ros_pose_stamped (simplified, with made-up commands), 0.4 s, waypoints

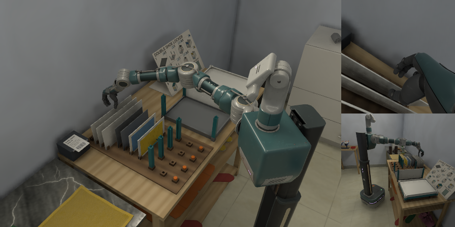R 583 -649 952, -2 4 -100, 70 -71 -4, 35, tips 15 22 124, 24 72 125, 7 72 126, -10 41 66, -22 39 60. Base. Camera 523 722 2010, -14 -75 -64, -98 19 0
pose: {position: {x: 0.5831, y: -0.6486, z: 0.9521}, orientation: {x: -0.925, y: -0.379, z: 0.003, w: 0.021}}
gripper: {position: 0.0347}
thumb: {thumb_x: 0.0152, thumb_y: 0.0219, thumb_z: 0.1245}
index: {index_x: 0.0241, index_y: 0.0716, index_z: 0.1252}
middle: {middle_x: 0.0069, middle_y: 0.0717, middle_z: 0.1257}
ring: {ring_x: -0.0100, ring_y: 0.0407, ring_z: 0.0657}
little: {little_x: -0.0217, little_y: 0.0390, little_z: 0.0598}
base: {forward: 0.0000, left: 0.0000, turn_left: 0.000}

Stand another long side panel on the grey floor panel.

pose: {position: {x: 0.5811, y: -0.6474, z: 0.9522}, orientation: {x: -0.928, y: -0.372, z: 0.004, w: 0.022}}
gripper: {position: 0.0349}
thumb: {thumb_x: 0.0153, thumb_y: 0.0217, thumb_z: 0.1244}
ring: {ring_x: -0.0100, ring_y: 0.0406, ring_z: 0.0658}
little: {little_x: -0.0214, little_y: 0.0383, little_z: 0.0592}
base: {forward: -0.0001, left: 0.0001, turn_left: 0.000}
